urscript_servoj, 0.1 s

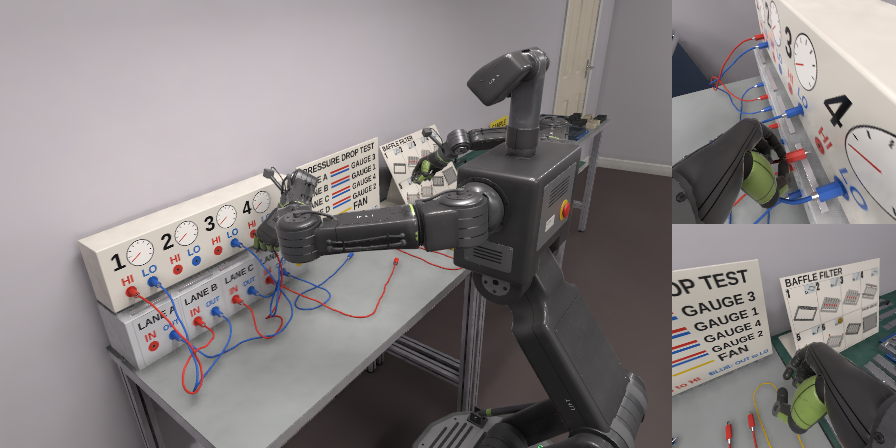R joints 85 79 -87 125 50 -62 114, 491 -304 189, 35 47 -81, 71 -69 -9, 4, tips 17 33 107, 18 61 108, 6 43 74, -10 40 66, -22 39 59. L joints 85 44 -85 93 53 -95 150, 597 274 161, 48 -23 -85, 1 -97 26, 0, tips 16 -38 106, 19 -55 108, 7 -45 63, -10 -43 56, -22 -42 51. Torso joints 423. Base. Camera -333 972 738, 62 -66 -42, -74 -66 -6
servoj([1.4783, 1.3788, -1.5142, 2.1818, 0.8748, -1.0791, 1.9866]) # right
rq_move(243) # right
set_thumb([0.017, 0.033, 0.107]) # right
set_index([0.018, 0.061, 0.108]) # right
set_middle([0.006, 0.043, 0.074]) # right
set_ring([-0.010, 0.040, 0.066]) # right
set_little([-0.022, 0.039, 0.059]) # right
servoj([1.4761, 0.7611, -1.4760, 1.6185, 0.9223, -1.6516, 2.6218]) # left
rq_move(255) # left
set_thumb([0.016, -0.038, 0.106]) # left
set_index([0.019, -0.055, 0.108]) # left
set_middle([0.007, -0.045, 0.063]) # left
set_ring([-0.010, -0.043, 0.056]) # left
set_little([-0.022, -0.042, 0.051]) # left
set_torso([0.423])
set_base([0.000, 0.000, 0.0000])

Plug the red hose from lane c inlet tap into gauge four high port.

set_middle([0.006, 0.043, 0.075]) # right
set_little([-0.021, 0.039, 0.059]) # right
servoj([1.4771, 0.7579, -1.4753, 1.6082, 0.9223, -1.6488, 2.6153]) # left
rq_move(254) # left
set_thumb([0.018, -0.044, 0.104]) # left
set_index([0.020, -0.049, 0.105]) # left
set_ring([-0.010, -0.044, 0.056]) # left
set_little([-0.021, -0.041, 0.051]) # left
